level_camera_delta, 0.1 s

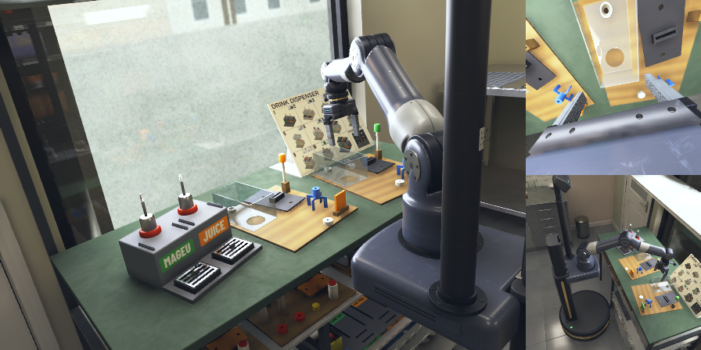R 220 448 1391, 7 99 -10, 80 0 60, 110. Base. Camera 620, -5 37 93, 99 13 0

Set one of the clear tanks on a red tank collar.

R506526510498510499500 B500500500
